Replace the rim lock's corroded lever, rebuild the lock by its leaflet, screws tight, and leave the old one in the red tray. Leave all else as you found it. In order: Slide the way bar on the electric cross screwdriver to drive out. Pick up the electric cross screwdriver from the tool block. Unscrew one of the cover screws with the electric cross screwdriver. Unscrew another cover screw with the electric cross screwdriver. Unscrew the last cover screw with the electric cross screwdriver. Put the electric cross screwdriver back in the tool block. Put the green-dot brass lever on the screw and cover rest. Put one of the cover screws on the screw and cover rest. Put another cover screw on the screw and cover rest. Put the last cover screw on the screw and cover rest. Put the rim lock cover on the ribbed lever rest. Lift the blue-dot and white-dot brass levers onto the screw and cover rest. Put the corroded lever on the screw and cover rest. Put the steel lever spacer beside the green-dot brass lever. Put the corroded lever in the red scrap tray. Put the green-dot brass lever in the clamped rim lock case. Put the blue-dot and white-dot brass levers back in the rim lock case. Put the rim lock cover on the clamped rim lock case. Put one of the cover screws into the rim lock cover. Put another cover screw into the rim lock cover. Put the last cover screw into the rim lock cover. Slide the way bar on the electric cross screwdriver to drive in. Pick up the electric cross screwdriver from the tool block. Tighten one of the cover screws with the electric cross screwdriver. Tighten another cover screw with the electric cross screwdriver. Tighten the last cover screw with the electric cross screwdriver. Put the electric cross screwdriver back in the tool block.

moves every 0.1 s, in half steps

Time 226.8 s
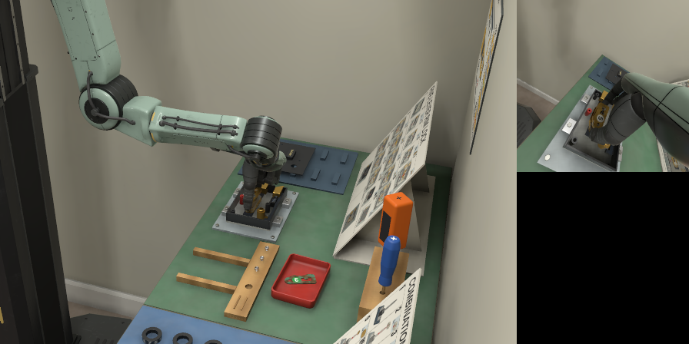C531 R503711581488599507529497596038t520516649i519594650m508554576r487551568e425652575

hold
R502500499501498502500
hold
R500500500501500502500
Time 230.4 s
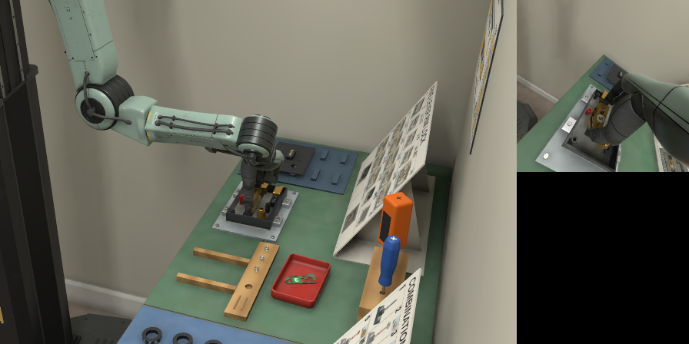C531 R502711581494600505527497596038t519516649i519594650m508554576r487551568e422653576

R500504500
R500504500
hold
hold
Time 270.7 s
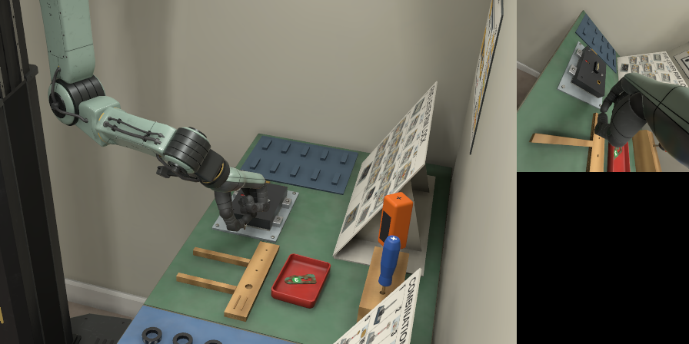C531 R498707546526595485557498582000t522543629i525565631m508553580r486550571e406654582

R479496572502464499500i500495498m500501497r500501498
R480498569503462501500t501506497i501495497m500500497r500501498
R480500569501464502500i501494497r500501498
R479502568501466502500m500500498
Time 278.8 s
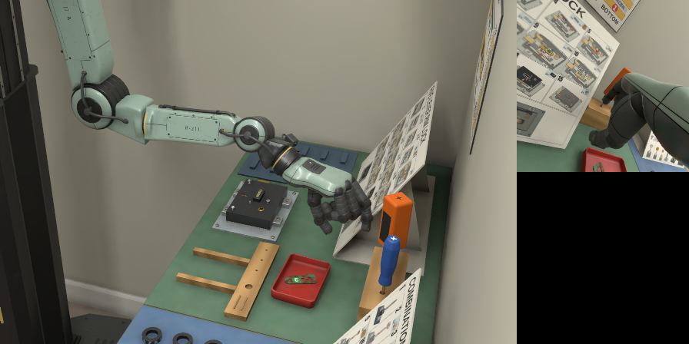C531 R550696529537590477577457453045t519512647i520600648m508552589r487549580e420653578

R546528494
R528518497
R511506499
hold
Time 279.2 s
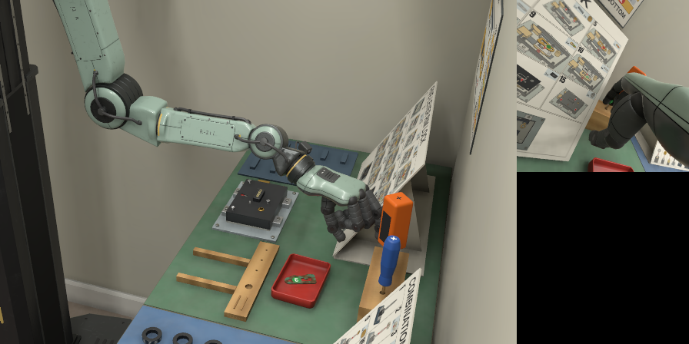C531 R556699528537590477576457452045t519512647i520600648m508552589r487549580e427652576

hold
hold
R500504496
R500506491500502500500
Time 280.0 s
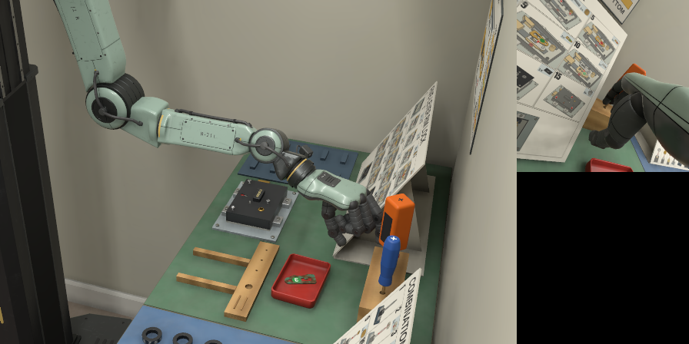C531 R556700525537590477576457452045t519512647i520599648m508552589r487549580e428652575

R505500488
R505500488i499503500
R505500488
hold
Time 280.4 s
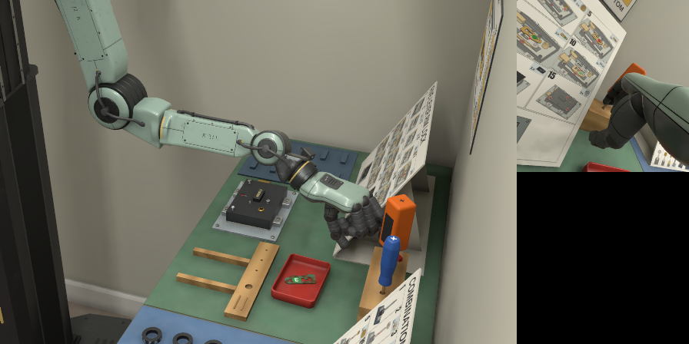C531 R557700523537590477576456452045t519512647i520599648m508552589r487549580e430651574

hold
R498500501
R490498512
R480492522501498502500t500498502i500504502
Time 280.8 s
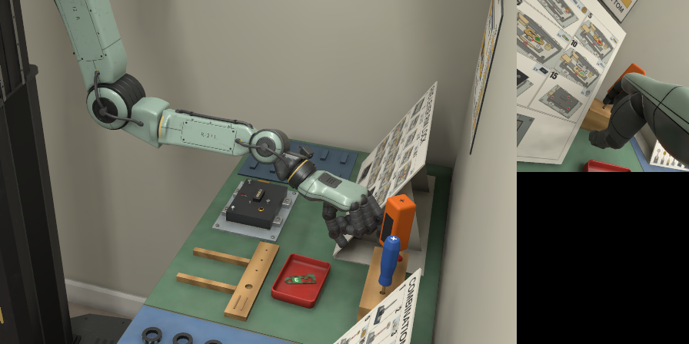C531 R556700525536590477576457452046t519512647i519601649m508552589r487549580e429651574

R466474518504492507500t500494502i500506502
R455458508506486511500t500491501i500507501
R448444500507480514500t500490500i500508500
R444436498508476516500t500490500i500510500
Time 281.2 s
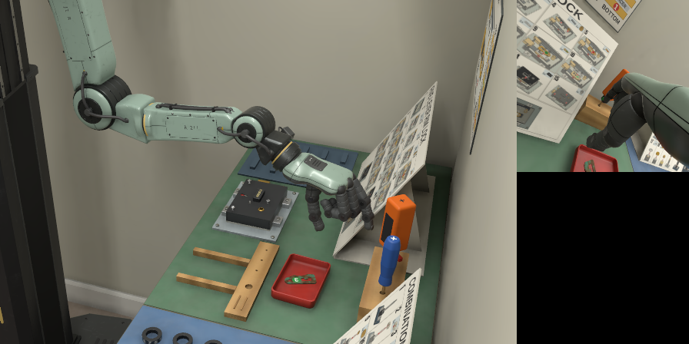C531 R547692527532593483583464458059t519503649i519610650m508552589r487549580e421653576

R459436495507472517500t500490500i500510500
R477444492506470515500t500490500i500509499
R496450488505470513500t500491499i500507498
R506454486503468514500
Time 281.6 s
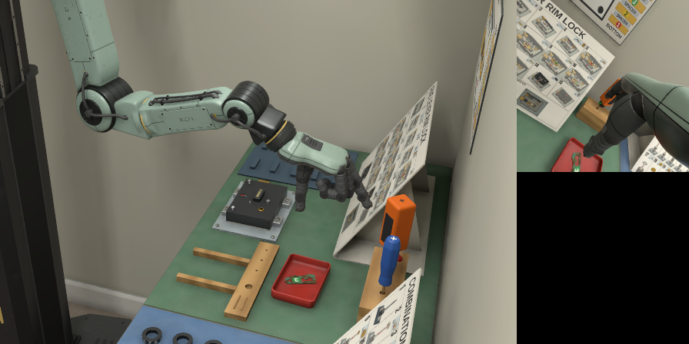C531 R541678525523597494595476479080t519488648i519622649m508552589r487549580e424652572

R510454484503468514500
R510452484502468512500
R508454485502470512500
R509456486502470512500
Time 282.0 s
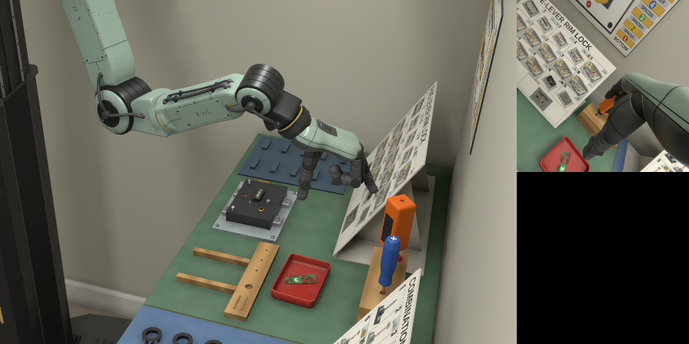C531 R542669523516599499599484499081t519487647i519622649m508552589r487549580e435648563

R508464489501476511500
R506474490502482508500
R503486494
R501494497501498502500
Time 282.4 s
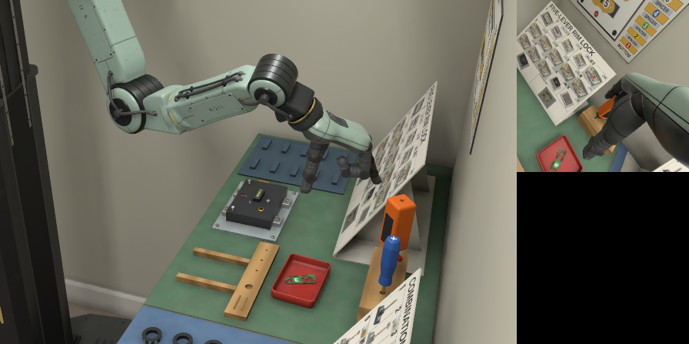C531 R543664521510599501599490513081t519487647i519622649m508552589r487549580e443644556

hold
hold
hold
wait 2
Ri501503499
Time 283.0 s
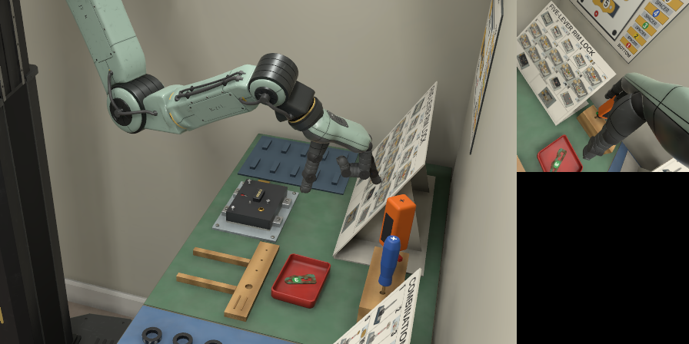C531 R543663521510599501599490513081t519487647i519622649m508552589r487549580e443644556

Rm500500504r500500501
Ri504504499m499501521r500498514
Ri506504499m497523546r498509542
Ri506504499m497558551r497551561
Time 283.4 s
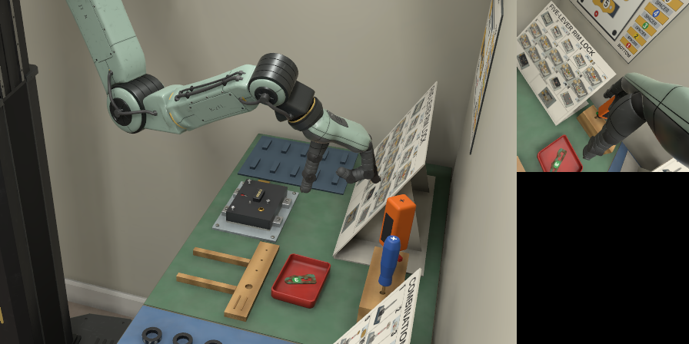C531 R543663521510599501599490513087t519487647i525621650m506565629r486551613e443644556

Rm498567534r496570546
Rm500547511r499560518
Rm501520500r501527501
Rr501513499
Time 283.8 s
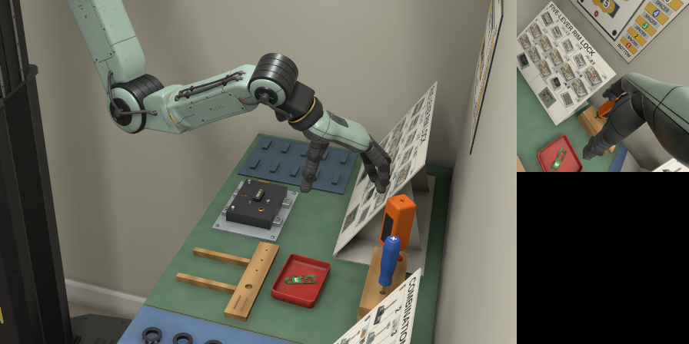C531 R543663521510599501599490513115t519487647i527621650m505624650r483621646e443644556

Rm500502500
Rr500504499
hold
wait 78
R520496494499492503500t500506502i500502500m500499500r500498500
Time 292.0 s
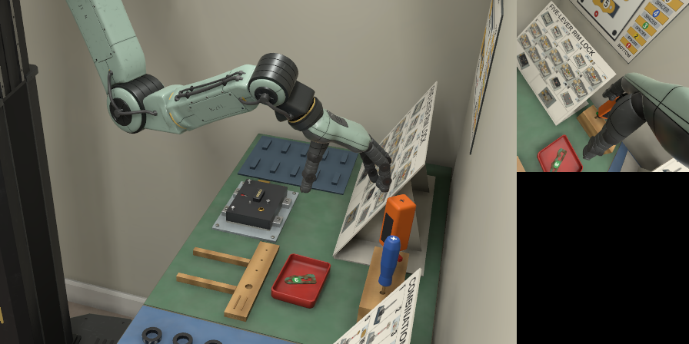C531 R543663521510599501599490513115t519487647i527621650m505626650r484626645e443644556

R541492488498482505500t500509502i500498500m500496500r500495500
R560490480498474505500t500512501i500494500m500492500r500492500
R571490476497470508500t500511500i500491500m500490500r500490500
R571488476497472508500t500509499i501491499m500490500r500490500
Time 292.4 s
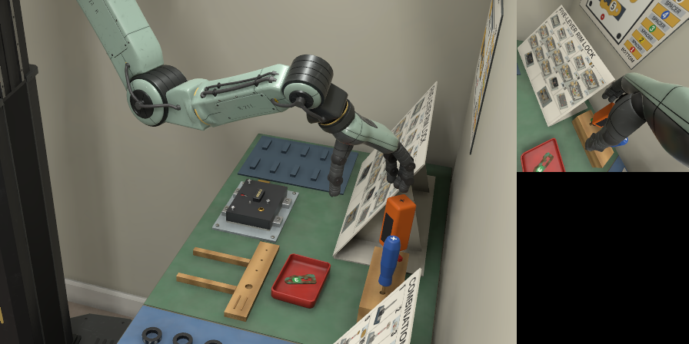C531 R555662517505600501595495531097t520500649i527614650m505617650r484617645e457633547

R564486480498474505500t500509500i501491500m500490500r500490500
R552488484497478504500t500509500i500491500m500490500r500490500
R541490488496482502500t500510500i500490500m500489500r500490500
R525494491498490501500t500509500i500489500m500489500r500490500
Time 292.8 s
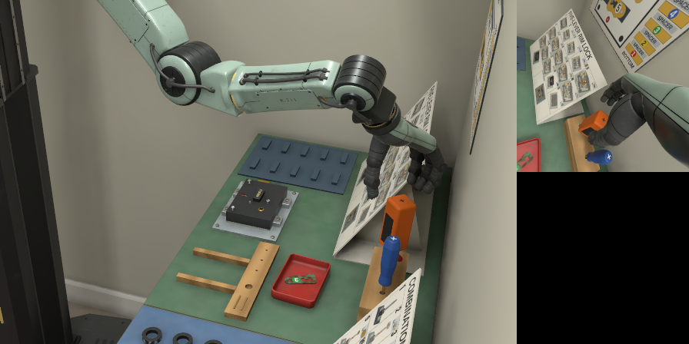C531 R567659513500600500588500547072t519512649i527602650m505604650r484604645e471618540

Rt500502500i500496500m500495500r500495500
R500500500499500498500t500502500i500496500m500495500r500495500
Rt500502500m500499500
Rt500498500i500499500r500499500
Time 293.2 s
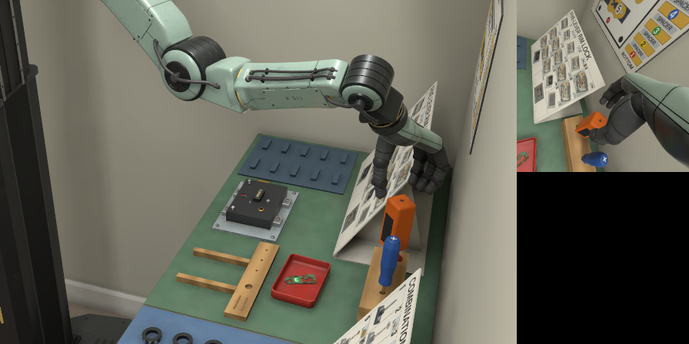C531 R568659513500600500588500548060t519516649i527595650m505597650r484596645e472617539

Rt500501500m500498500r500499500
Rt500507499i500496499m500497499
Rt501517498i500491499m500495499
Rt500501500i500499500m500499500
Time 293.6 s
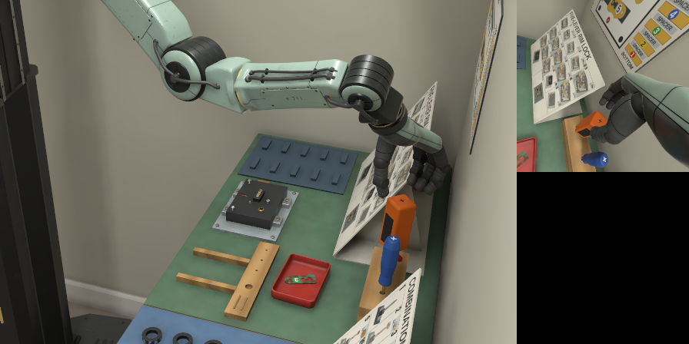C531 R568659513500600500588500548049t520524648i527590649m505594649r484596645e472617539

Rt500494501i500504501m500501501
hold
Rm500501500
hold
hold
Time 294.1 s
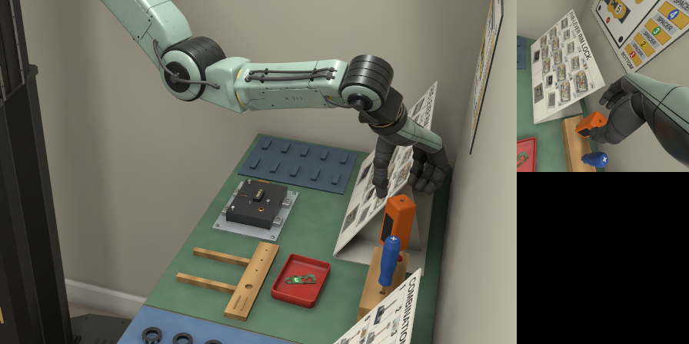C531 R568659513500600500588500548057t520518649i527594650m505595650r484596645e472617539

R500512500
R500532500
R500550500
R500558500
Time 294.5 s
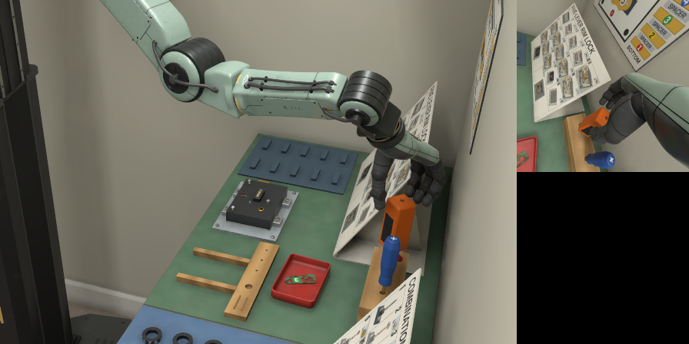C531 R568667513500600500588500548057t520518649i527594650m505595650r484595645e472618539

R500556500
R500546500
R500530500
R500514500
